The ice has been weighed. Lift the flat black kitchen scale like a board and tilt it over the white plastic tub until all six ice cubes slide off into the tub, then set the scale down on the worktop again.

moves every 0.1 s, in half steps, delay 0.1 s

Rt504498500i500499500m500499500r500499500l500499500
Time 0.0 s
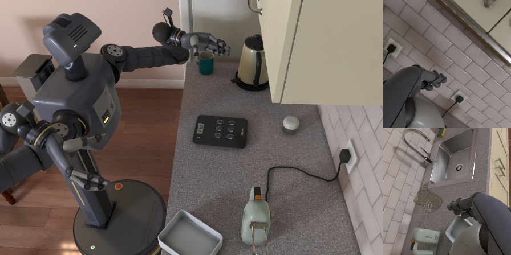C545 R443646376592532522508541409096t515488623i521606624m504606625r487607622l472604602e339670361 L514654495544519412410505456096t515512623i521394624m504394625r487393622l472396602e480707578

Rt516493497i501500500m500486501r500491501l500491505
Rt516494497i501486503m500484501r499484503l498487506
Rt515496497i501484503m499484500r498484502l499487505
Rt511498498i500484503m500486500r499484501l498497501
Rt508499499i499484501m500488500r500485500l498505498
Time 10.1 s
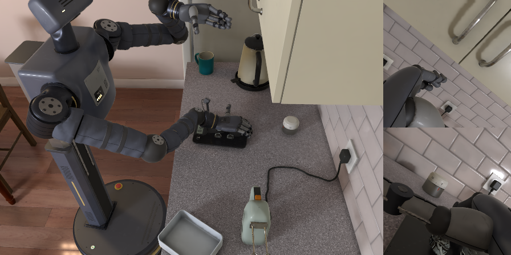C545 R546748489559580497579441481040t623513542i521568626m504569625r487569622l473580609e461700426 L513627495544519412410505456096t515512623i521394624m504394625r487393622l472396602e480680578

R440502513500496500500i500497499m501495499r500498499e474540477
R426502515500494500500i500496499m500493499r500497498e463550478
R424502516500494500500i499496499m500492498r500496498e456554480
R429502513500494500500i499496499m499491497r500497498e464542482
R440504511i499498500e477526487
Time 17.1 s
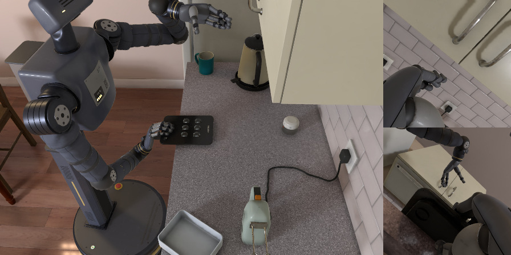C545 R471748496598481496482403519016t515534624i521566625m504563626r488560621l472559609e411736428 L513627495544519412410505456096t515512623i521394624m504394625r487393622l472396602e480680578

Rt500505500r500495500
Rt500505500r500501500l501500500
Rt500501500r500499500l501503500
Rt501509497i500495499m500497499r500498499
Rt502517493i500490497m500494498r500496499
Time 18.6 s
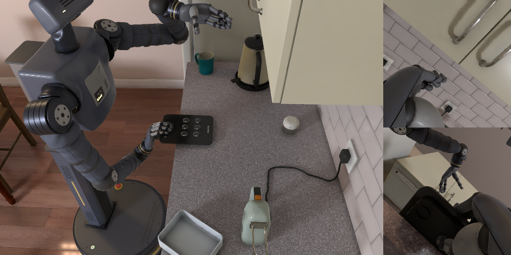C545 R470745495596474497475406524009t516539624i520564625m504561625r488558621l473559609e413736427 L514627495544519412410505456096t515512623i521394624m504394625r487393622l472396602e480680578

hold
hold
R500494500
R499488496503500499500t500523490r500497499
R500482487
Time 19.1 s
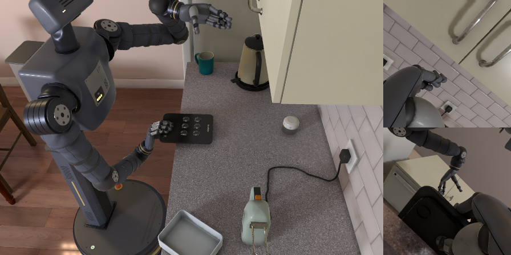C545 R470745495596473497475406525009t516539624i520564625m504561625r488558621l473559609e413736426 L514627495544519412410505456096t515512623i521394624m504394625r487393622l472396602e480680578

R500478481503500497500
R502474467
R502468453
R503466436499502497500
R502468425497502497500
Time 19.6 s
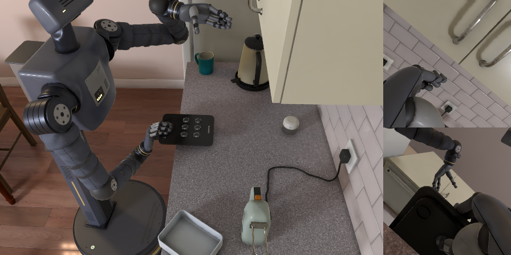C545 R471737485596474496475406523009t516539624i520564625m504561625r488558622l473559609e414734412 L514627495544519412410505456096t515512623i521394624m504394625r487393622l472396602e480680578

R502470413495502496500t499522490
R502470406495502496500
R504472401
R504476401499502497500
R504484401
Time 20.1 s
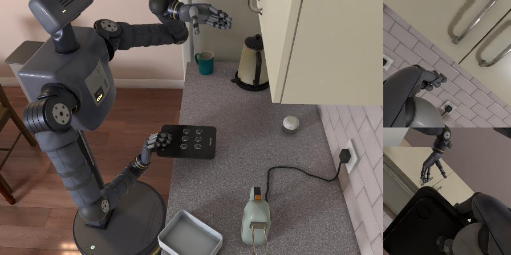C545 R472730460596474496476407527009t516539624i520564625m504561625r488558622l473559609e411727388 L514627495544519412410505456096t515512623i521394624m504394625r487393622l472396602e480680578

R502490400
R504492399501502496500
R504496399501504496500
R504498401
R502498400e488460452
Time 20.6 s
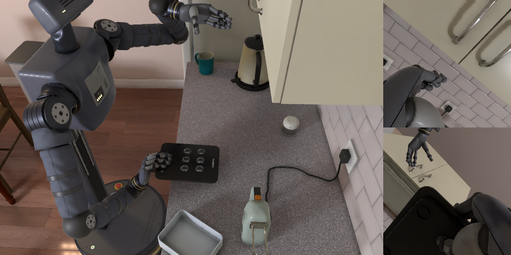C545 R473729433596473494476407527009t516539624i520564625m504561625r488558622l473559609e406717371 L514627495544519412410505456096t515512623i521394624m504394625r487393622l472396602e480680578

R503498403497502497500e489458455
R502500404494504498500t498522490e485462460
R503500411e478468468
R502498419497502497500e472478477
R502498434
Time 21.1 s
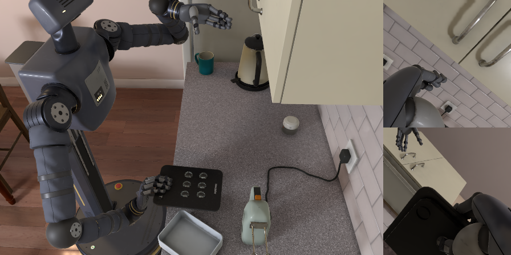C545 R474729408596473493476408530009t515538623i520564625m504561625r488558622l473559609e401707361 L514627495544519412410505456096t515512623i521394624m504394625r487393622l472396602e480680578

R502498446499502497500
R501496463501502498500
R501496475503502499500
R500496487505502497500
hold
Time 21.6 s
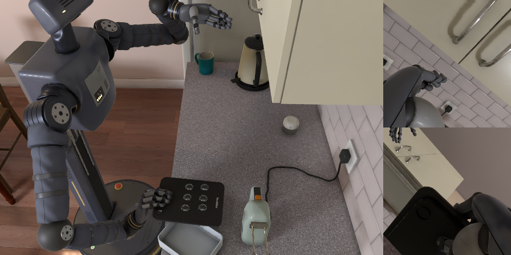C545 R474729399596473492476407528009t515538623i520564625m504561625r488558622l473559609e398704358 L514627495544519412410505456096t515512623i521394624m504394625r487393622l472396602e480680578

R500498500503500497500
hold
hold
R499498502499500497500
hold
R498496506504500495500
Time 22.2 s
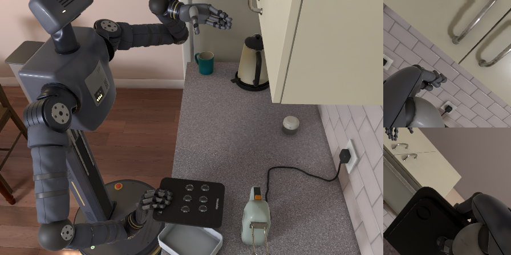C545 R474729399596473491476407527009t515538623i520564625m504561625r488558622l473559609e399705359 L514627495544519412410505456096t515512623i521394624m504394625r487393622l472396602e480680578

R498496508509500492500e496514511
R498496506508500494500t498522491r500496498e490516512
R497496503508500496500
R499494502508500496500
R499494502508500496500e490508505
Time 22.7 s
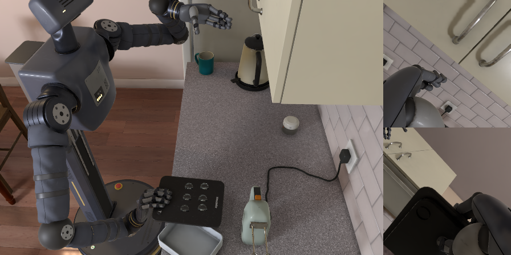C545 R473729400595471489473406521009t515538624i520564625m504560625r487558621l473559609e398708361 L514627495544519412410505456096t515512623i521394624m504394625r487393622l472396602e480680578

R500494500508500496500
R500494500508500496500e487508507
R500492500508500496500
R499494502508500496500e487508507
R499494502508500496500
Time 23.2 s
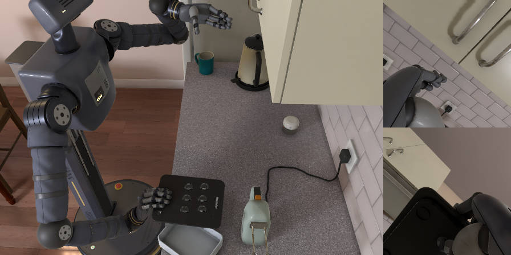C545 R474728399595470487472405514009t515538624i520564625m504560625r487558621l473559609e395710363 L514627495544519412410505456096t515512623i521394624m504394625r487393622l472396602e480680578

R499494502508500496500e489508507
R498494499507500498500
R498494499507500498500
R500494500508500496500
R500494500508500496500
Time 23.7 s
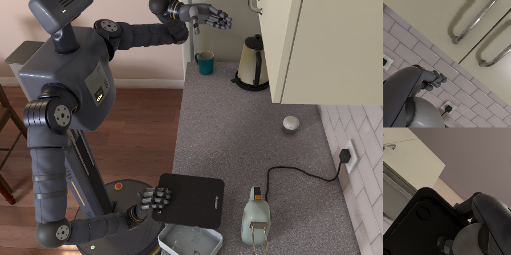C545 R473727399595471485472404507009t515538624i520564625m504560625r487558621l473559609e393711364 L514627495544519412410505456096t515512623i521394624m504394625r487393622l472396602e480680578

R500494500508500496500
R498492499507500498500e490506505
R497490501507500498500e486506506
R498490499508500496500e487506507
R500490500508500496500
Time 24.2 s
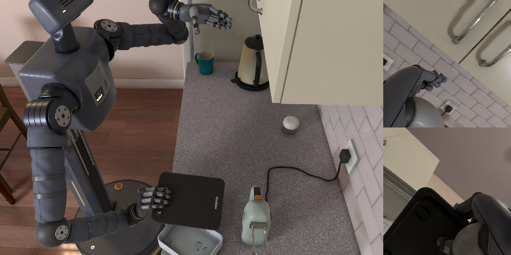C545 R473725399594471483470404500009t515538624i520564625m504560625r487558621l473559609e391713365 L514627495544519412410505456096t515512623i521394624m504394625r487393622l472396602e480680578

R500492500506500495500
R500494500505500497500
hold
R500496500
hold
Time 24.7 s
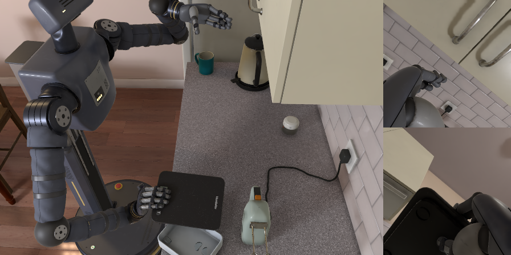C545 R473724399594471482470405495009t514538624i520564625m504560625r487558621l473559609e391713366 L514627495544519412410505456096t515512623i521394624m504394625r487393622l472396602e480680578

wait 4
R499496502
hold
R499496502
hold
hold
R501496504499500497500
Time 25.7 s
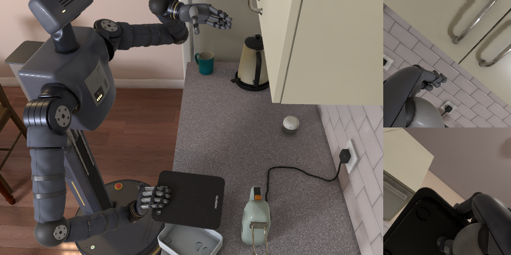C545 R474724399594471482470405495009t514538624i520564625m504560625r487558621l473559609e391713366 L514627495544519412410505456096t515512623i521394624m504394625r487393622l472396602e480680578

R500494513497500497500
R498492533494498498500
R497492551492498498500
R496492572489498496500
R498492587486498498500
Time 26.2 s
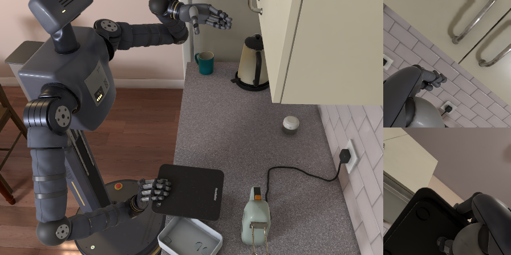C545 R473722409594469484469405500009t514538624i520564625m504560625r487558621l473559609e392716368 L514627495544519412410505456096t515512623i521394624m504394625r487393622l472396602e480680578

R498494596486496498500
R496498595486496498500
R496500595484496497500t499521491i501487495r501497499
R496500595484496499500
R498500596484496497500
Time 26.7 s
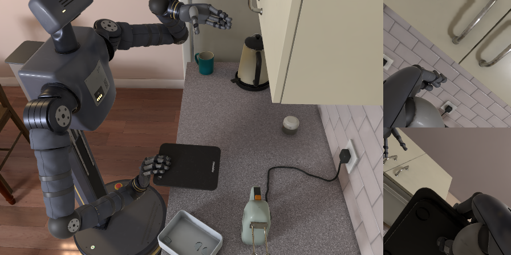C545 R472722435594468491469406512009t515538624i521563625m504560625r487558621l473559609e395723378 L514627495544519412410505456096t515512623i521394624m504394625r487393622l472396602e480680578

R498502596486496498500
R498508596486498498500
R496516595488498498500
R496526595490498497500
R498536596494498498500
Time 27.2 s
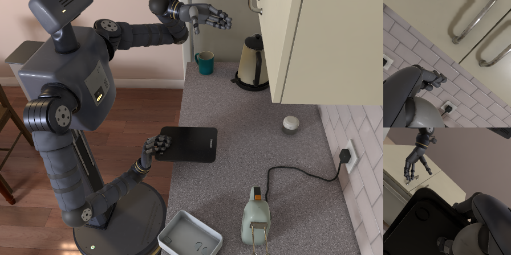C545 R472726461594466496468408522009t515538624i522563625m504560625r488558622l473560610e400731393 L514627495544519412410505456096t515512623i521394624m504394625r487393622l472396602e480680578

R497546597496498499500
R496552599
R497554597
R498552594
R498548581
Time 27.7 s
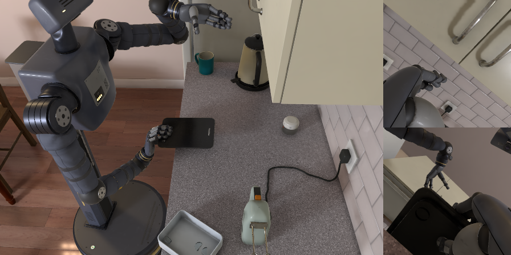C545 R471739484594466497468408523009t515538624i522563625m504560625r488558622l473560610e404737414 L514627495544519412410505456096t515512623i521394624m504394625r487393622l472396602e480680578

R497542564
R498530539e518494558
R500518519e518494531
R501508504e511496512
R500502500e503498503
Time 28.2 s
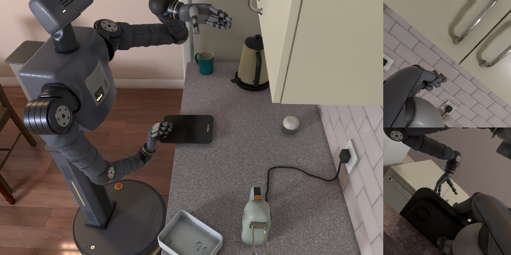C545 R471748497594466497468408523009t515538624i522563625m504560625r488558622l473559610e409736434 L514627495544519412410505456096t515512623i521394624m504394625r487393622l472396602e480680578

Re501500498
hold
R500500500500500500500t499516495i499490497m500495498
Rt499505498i500497499m500498499r500499500
R500500500t500499500i500501500m500501500r500501500l500501500
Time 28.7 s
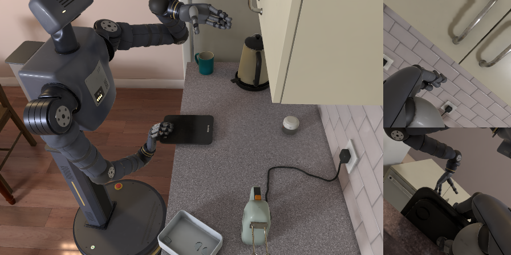C545 R471748497594467497469408522010t515537624i521564625m504561625r488558622l473559609e408737434 L514627495544519412410505456096t515512623i521394624m504394625r487393622l472396602e480680578

Rt500498500i500502500m500502500r500503500l500503500
R498500499498500499500t500497500i500503500m500503500r500504500l500504500
Rt499496500i500504500m500504500r500505500l500505500
Rt499489500i500506500m500507500r500509500l500510500
Ri500503500m500505500
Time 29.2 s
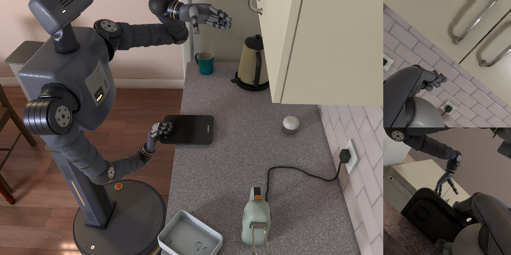C545 R471748497594467498468408523021t515531624i522569625m504566625r488565622l473566610e408737434 L514627495544519412410505456096t515512623i521394624m504394625r487393622l472396602e480680578

Ri499500500
hold
Ri500499500
R497500501
R494500500501500503500
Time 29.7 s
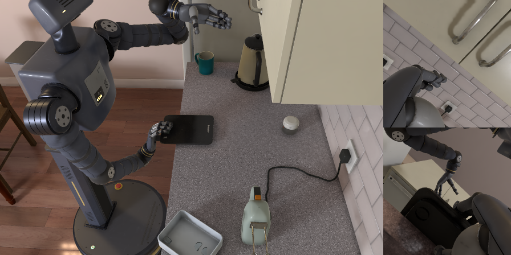C545 R470748497594467498468408523030t514524624i521570625m504569625r488570622l473572609e408737434 L514627495544519412410505456096t515512623i521394624m504394625r487393622l472396602e480680578

R478496495509500511500
R466492489516500522500
R458490487518500529500
R459486489518502531500
R464480495518502531500
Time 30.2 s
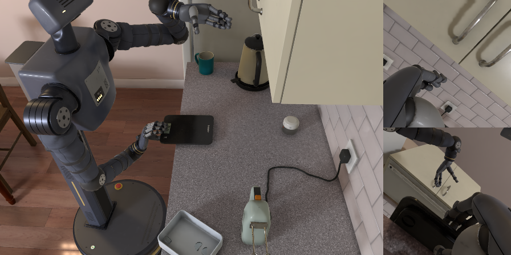C545 R462746494599487494488401511030t514524624i521570625m504569625r488570622l473572609e397739427 L513627495544519412410505456096t515512623i521394624m504394625r487393622l472396602e480680578

R475474499517502533500
R492470498515502532500
R507468498511500533500
R518474497508500534500
R526480498506502535500t501502500
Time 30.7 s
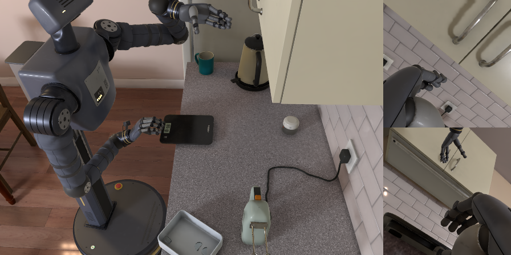C545 R461741494598519493519402499032t514522624i521570625m504569625r488570622l473572609e387739421 L513627495544519412410505456096t515512623i521394624m504394625r487393622l472396602e480680578

R532486497502502534500
R537488497502500534500t501504500
R539490497502500534500
R540492498503500532500t501505500
R540494498503498524500
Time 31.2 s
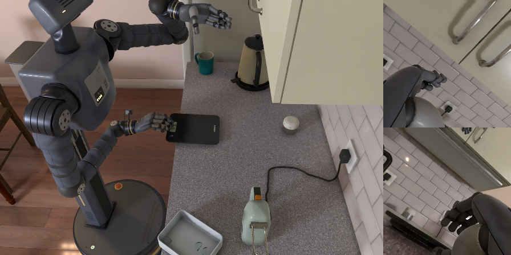C545 R470739493587549493549413496032t515523625i521570625m504569625r488570622l473572609e382739423 L514627495544519412410505456096t515512623i521394624m504394625r487393622l472396602e480680578

R541496496502498513500t501505500
R539498495500500506500
R539502497500502506500
R534506498501500504500
R530508497501500504500t500504499
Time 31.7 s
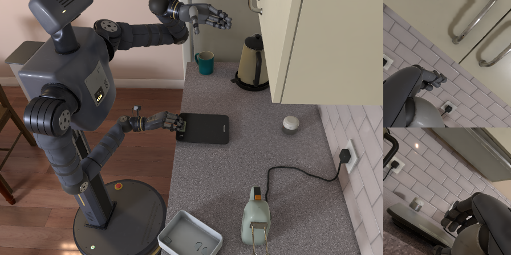C545 R479740493582556494556417496030t515524625i521570625m504569625r488570622l473572609e385739425 L514627495544519412410505456096t515512623i521394624m504394625r487393622l472396602e480680578

R518506497
hold
hold
hold
R487500500t500494500i500508500m500508500r500508500l500508500
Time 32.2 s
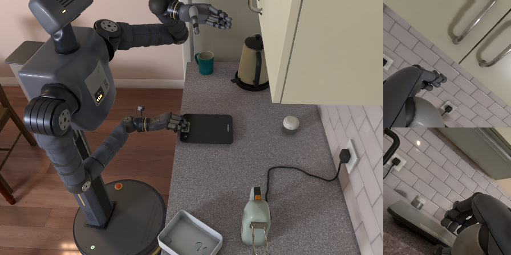C545 R483741492582557494557418496029t515525625i521570625m504569625r488570622l473572609e387739426 L514627495544519412410505456096t515512623i521394624m504394625r487393622l472396602e480680578

R476500503t499483499i500516500m500516500r500513500l500516500
R463498503499500497500t500471499i500523500m500523500r500521500l500518499
R458498502499500496500t500461497i500525500m500522501r500522501l500518495
R458490502t501459495i500521499m500522500r500523500l500516493
R466470502499500496500t500484497r500515499
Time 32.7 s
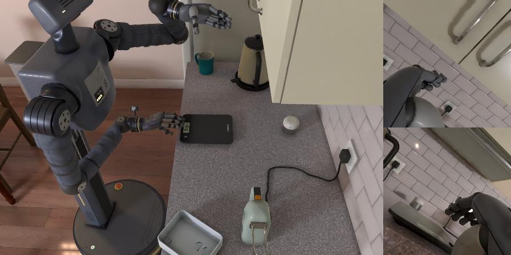C545 R474739493583556494555417496096t515487622i521602625m504599627r487599623l473597606e382739425 L513627495544519412410505456096t515512623i521394624m504394625r487393622l472396602e480680578

R470452503498500493500t500500501
R472440502499500491500
R481440500500500492500t500505502l499501500
R489450501
R496472501l499501500
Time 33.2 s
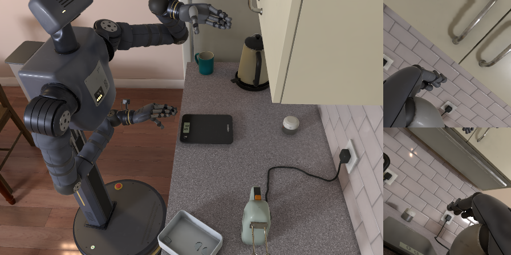C545 R468725493586551494551414496096t516488623i521604625m504606626r487607622l472604602e379738425 L513627495544519412410505456096t515512623i521394624m504394625r487393622l472396602e480680578

R498490499501500498500
hold
hold
hold
Rl500501499
R502502501
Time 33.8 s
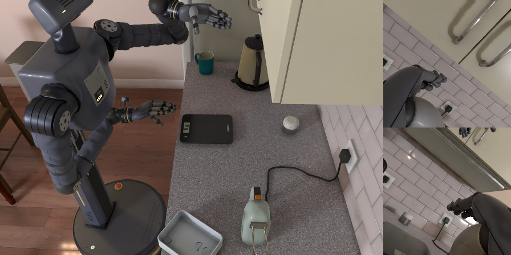C545 R468724493586550494550413496096t515488623i521604625m504606626r487607621l472603603e379738425 L514627495544519412410505456096t515512623i521394624m504394625r487393622l472396602e480680578

hold
hold
hold
hold
hold
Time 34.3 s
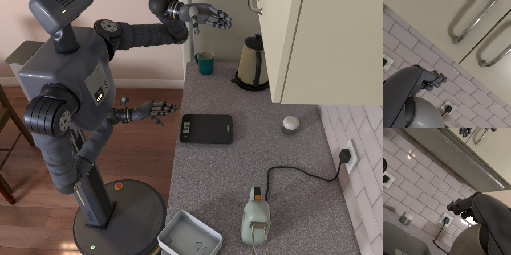C545 R468724493586550494550413496096t515488623i521604625m504606626r487607621l473601604e379738425 L514627495544519412410505456096t515512623i521394624m504394625r487393622l472396602e480680578

hold
hold
hold
hold
hold
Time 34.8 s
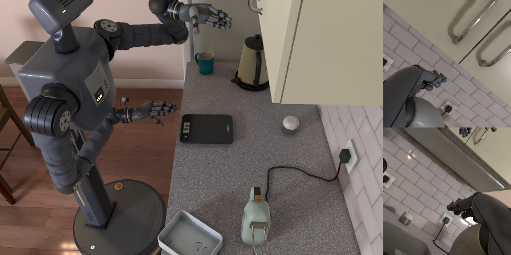C545 R468724493586550494550413496096t515488623i521604625m504606626r487607621l473601604e379738425 L514627495544519412410505456096t515512623i521394624m504394625r487393622l472396602e480680578

done
